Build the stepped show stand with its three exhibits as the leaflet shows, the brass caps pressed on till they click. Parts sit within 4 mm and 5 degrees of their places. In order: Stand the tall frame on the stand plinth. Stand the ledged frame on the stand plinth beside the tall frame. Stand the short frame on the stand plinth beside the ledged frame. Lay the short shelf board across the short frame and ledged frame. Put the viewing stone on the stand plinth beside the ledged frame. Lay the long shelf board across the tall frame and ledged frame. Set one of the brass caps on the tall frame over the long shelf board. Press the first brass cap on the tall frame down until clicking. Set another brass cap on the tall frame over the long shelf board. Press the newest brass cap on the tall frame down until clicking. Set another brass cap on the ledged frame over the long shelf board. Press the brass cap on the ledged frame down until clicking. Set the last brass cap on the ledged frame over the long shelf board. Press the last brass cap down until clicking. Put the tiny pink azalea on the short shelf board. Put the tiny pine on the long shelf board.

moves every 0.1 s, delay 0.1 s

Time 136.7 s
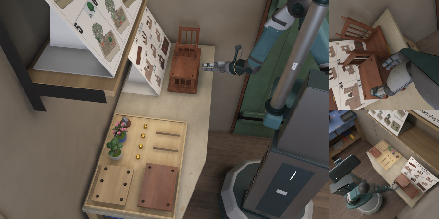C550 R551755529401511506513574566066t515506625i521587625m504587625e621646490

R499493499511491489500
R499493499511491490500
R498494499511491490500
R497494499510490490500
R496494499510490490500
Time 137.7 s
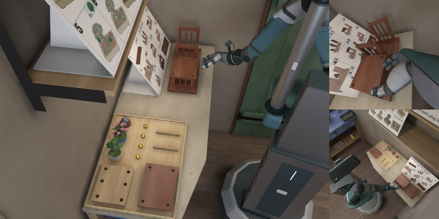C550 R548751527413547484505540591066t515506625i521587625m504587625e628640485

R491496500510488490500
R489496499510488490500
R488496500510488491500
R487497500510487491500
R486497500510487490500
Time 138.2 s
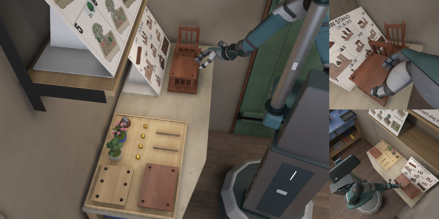C550 R543750527427564477490523597066t515506625i521587625m504587625e629640484

R484498500509487490500
R483498500509487491500
R481498500510486491500
R480498501510486491500
R479499501509486492500
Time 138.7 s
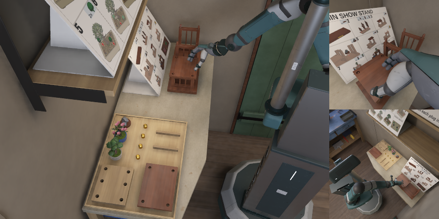C550 R534750527446580474469510594066t515506625i521587625m504587625e626641484

R479500500509486492500
R479499500509485492500
R479499500509485492500
R479499501509485492500
R479500500509485492500
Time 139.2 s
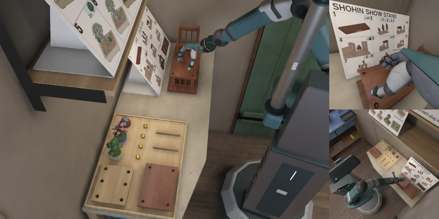C550 R524750527465591477446501584066t515506625i521587625m504587625e620645486

R479500500509485492500
R479500500509485493500
R480500500509485493500
R480500500509485493500
R479499499509484493500
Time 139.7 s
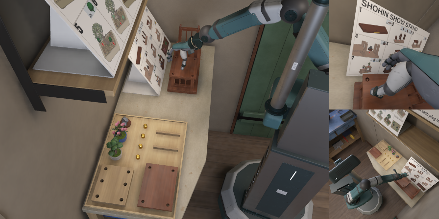C550 R514750528484598485425498566066t515506625i521587625m504587625e613651487

R479500499509484493500
R481500500508486494500
R483500500507487495500
R487500499505490496500
R491500499504493497500
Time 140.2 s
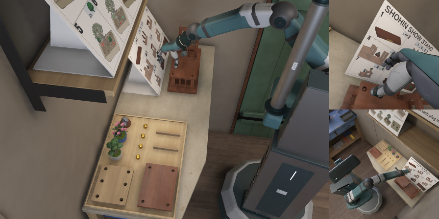C550 R505750528498600498410499544066t515506625i521587625m504587625e606658488

hold
hold
hold
R500500500500500500500 B497500500
B489500500
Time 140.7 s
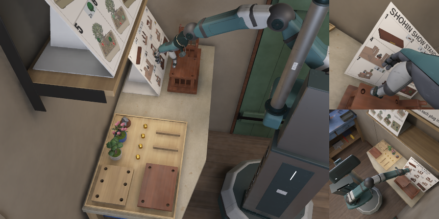C550 R503751528500600500408500540066t515506625i521587625m504587625e604660488

B477500500
B465500500
B454500501
B445500501
B439500501
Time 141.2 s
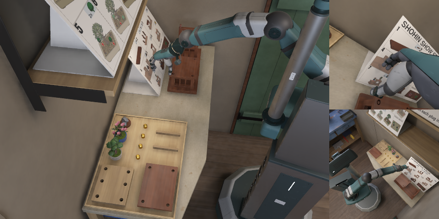C550 R497751513500600500408500540066t515506625i521587625m504587625e599660476

R500499499 B434500501
B432500501
B433500501
B437500501
B441500501
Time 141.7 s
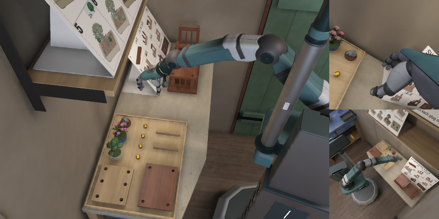C550 R484750480500600500408500540066t515506625i521587625m504587625e586660444

B449500501
B459500501
B470500500
B482500500
hold
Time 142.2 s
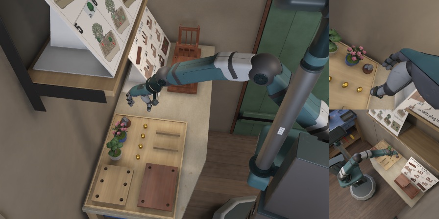C550 R475750460500600500408500539066t515506625i521587625m504587625e577660421

hold
hold
hold
hold
hold
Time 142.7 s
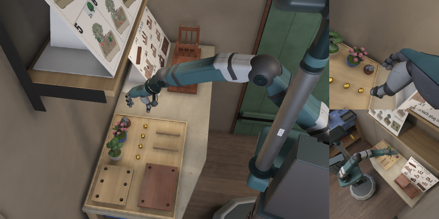C550 R475751459500600500408500539066t515506625i521587625m504587625e577660420

hold
hold
hold
R494508502
R486517504
R477528505500499500500
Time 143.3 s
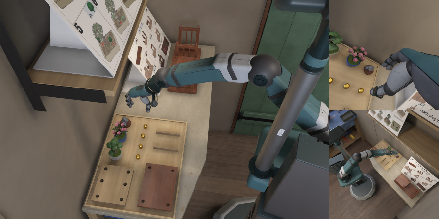C550 R474751459500600500408500539066t515506625i521587625m504587625e576661420

R471534506
R470536507
R471535507
R477528505500499501500
R484520503
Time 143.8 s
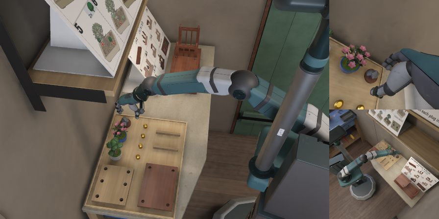C550 R460768463501600499408501538066t515506625i521587625m504587625e564683424

R492509501
R497503500
hold
hold
R500506500
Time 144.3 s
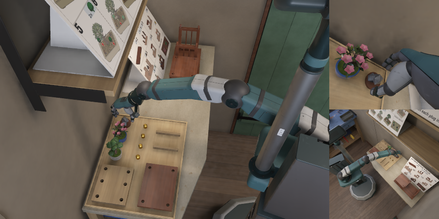C550 R456773463500600500407500538066t515506625i521587625m504587625e561692425

R500514501
R500519501
R500519500
R501518500
R500516500
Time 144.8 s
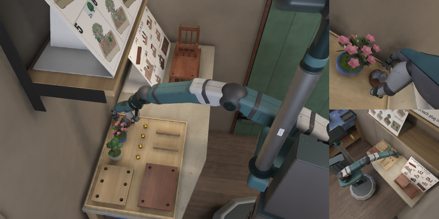C550 R456781463500600500407500538066t515506625i521587625m504587625e560696425

R500510500
hold
hold
hold
Rt500504500i500495500m500495501
Rm500495500
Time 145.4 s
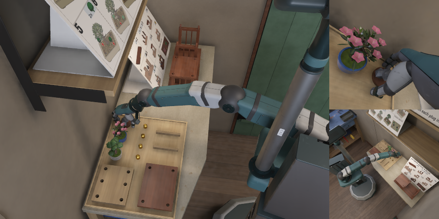C550 R456784463500600500407500538065t515507625i521587625m504587625e560699425

Ri500495500
Rt500504500i500495500m500495500
Ri500495500m500495500
R500500500500500500500t500504500i500495500m500495500
Rt500504500i500495500m500495500
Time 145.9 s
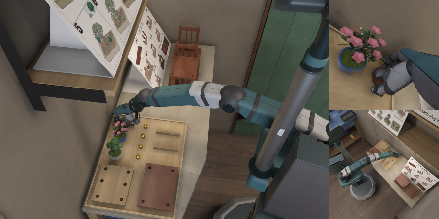C550 R456784463500600500407500538053t515511625i521579625m504581625e560699425

Ri500498500m500495500
Rt500504500i500501500m500495500
Rt500500499i500499500m499500500
Rt500504500i500496500m500500499
Rt500508499i500494499m500498499
Rt500511499i500493499m500497499
Ri500493499m500496500
Rt500511499i500492499m500495500
hold
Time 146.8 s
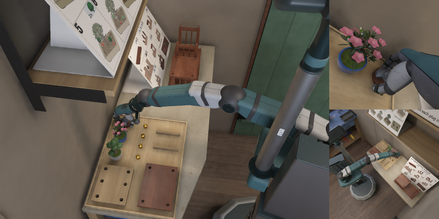C550 R456784463500600500407500538046t515515624i521576625m504576625e560699425

Rm500495499
R501499500
R501490500
R502479499
R508468495
R515461492
R520456489
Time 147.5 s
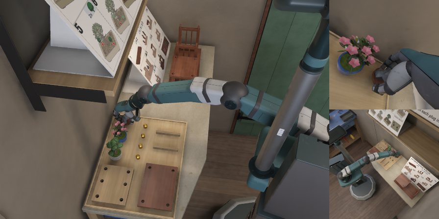C550 R458775462500600500407500538045t515515624i521575625m504575625e563686424

R523455487
R525455486
R525454487500499499500
R525454487
R524455487
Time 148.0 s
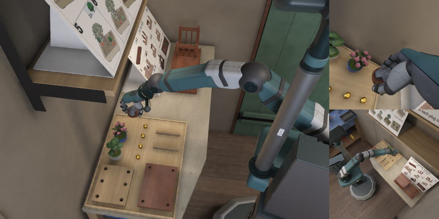C550 R469754457499600500407499537045t515515624i521575625m504575625e572666420

R523458488
R520462489
R516471492
R511479494
R506489497
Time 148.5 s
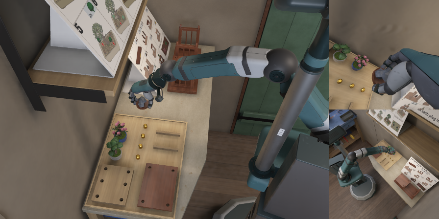C550 R480734451499600500407500537045t515515624i521575625m504575625e585650414

hold
hold
R500500500500500500500
R500499500
B504500500
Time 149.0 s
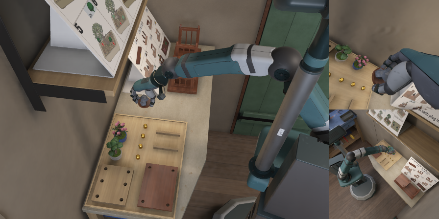C550 R481732450500600500407500537045t515515624i521575625m504575625e587648413

B511500500
B519500500
B527500500
B535500500
B542500500
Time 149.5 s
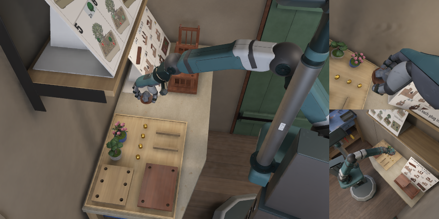C550 R484732457500600500407500537045t515515624i521575625m504575625e589648420

B549500500
B555500501
B560500501
B564500500
B568500500
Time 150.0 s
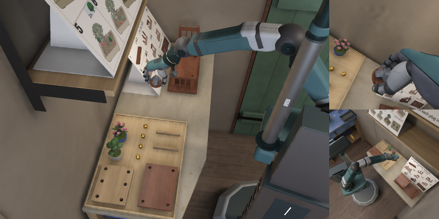C550 R493732481500600500407500537045t515515624i521575625m504575625e599648444

B571500500
Rt501511499i499493499m501496499 B574500501
B575500501
B575500501
B574500500
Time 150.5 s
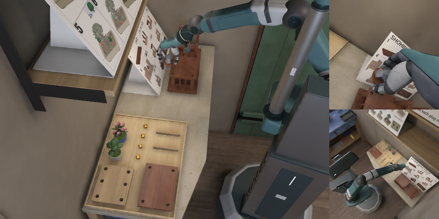C550 R507732515500600500407500536046t515515625i521575625m504575625e613648479

B572500500
B569500500
B566500500
B563500500
B557500500
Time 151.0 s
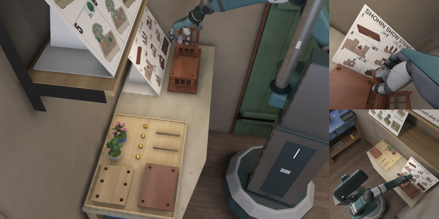C550 R521732550500600500407500536046t515515625i521575625m505575625e626648513

B551500501
B545500501
B538500500
B530500500
B522500500
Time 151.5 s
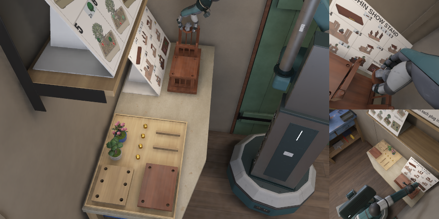C550 R530732574500600499407500536046t515515625i521575625m505575625e636648537

B515500500
hold
hold
hold
hold
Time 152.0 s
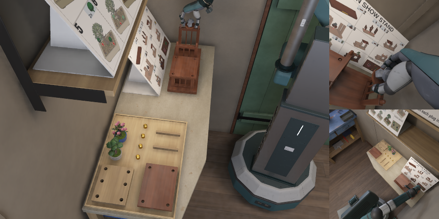C550 R533732580500600500407500536046t515515625i521575625m505575625e638648543

hold
hold
hold
hold
B493500500
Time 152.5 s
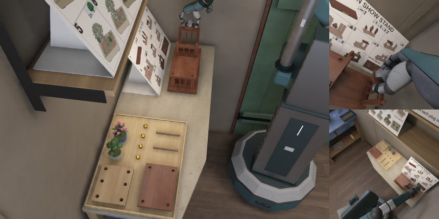C550 R533732579500600500407500536046t515515625i521575625m505575625e638648543

B481500500
B474500500
B478500500
hold
hold
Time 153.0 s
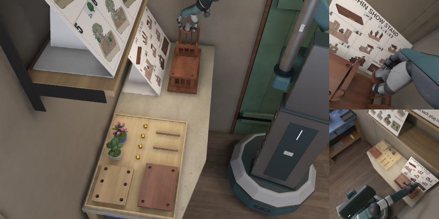C550 R529732571500600500407500536046t516515625i521575625m505575625e635648535

hold
hold
hold
hold
hold
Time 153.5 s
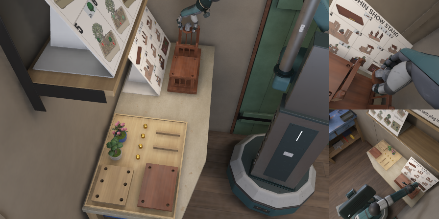C550 R529732571500600500407500536046t516515625i521575625m505575625e635648535

hold
R501511500
R501524501
R502539502
R502548502
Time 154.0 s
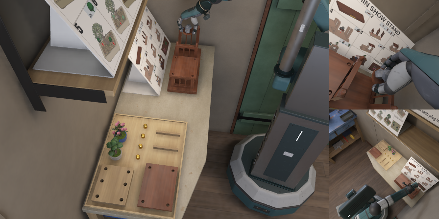C550 R530736572500600500407500536046t516515625i521575625m505575625e634649536

R503554501500501500500
R502556502
R502555502
R502550501
R502539500
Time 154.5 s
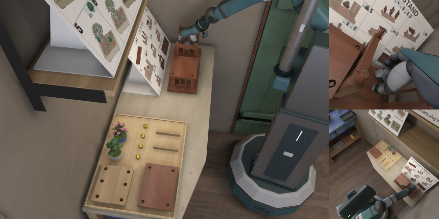C550 R531764573500600499407501537046t516515625i521575625m505575625e625659540

R502527500
R501513500
R500504500
hold
hold
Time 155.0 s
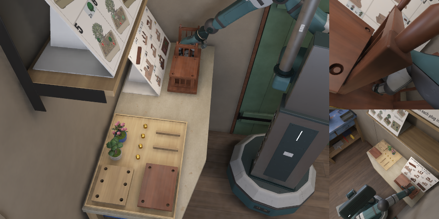C550 R531776573500600500407500537046t516515625i521575625m505575625e621665541

R500502501
R500506501
R500508501
R499506500
R500503500
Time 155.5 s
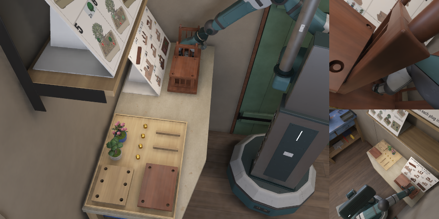C550 R531779573500600500407500537046t516515625i521575625m505575625e620667542

hold
hold
hold
Rt500506500i500496500m500498500
Rt500501500i500499500m500499500
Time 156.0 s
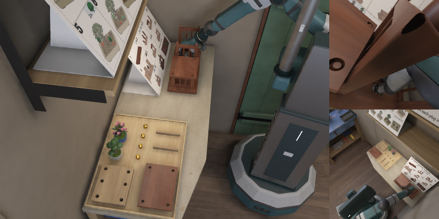C550 R531780573500600500407500537046t516514625i521575625m505575625e620668542

Rt500498500i500502500m500502500
Rt500496500i500504500m500504500
Rt500490500i500512500m500512500
Rt500492500i500510500
Rt500496500
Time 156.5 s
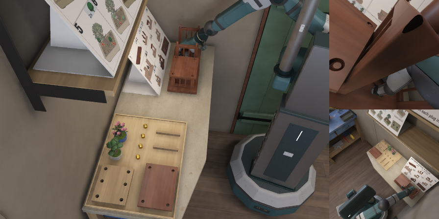C550 R531780573500600500407500537061t515507625i521584626m504583626e620667542

Rm500502500
Rt500501500
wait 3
R500494500
R500485500
R503476499500500499500
R507470499
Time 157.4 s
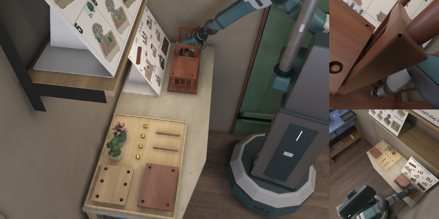C550 R531777573500600500407500537067t515506625i521587626m504588626e620666542

R518471499500498496500
R534476498501497492500
R546481496501495490500
R551482496501495490500
R551482497500495489500
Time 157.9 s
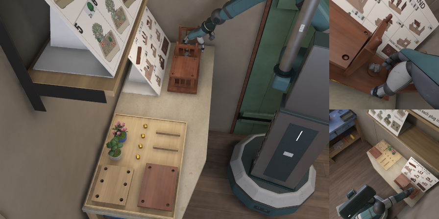C550 R544764572509600501406508533067t515506625i521587626m504588626e631653539

R551483497499495489500
R549484497499495489500
R547484497499496490500
R540486498499497492500
R530490499499497493500
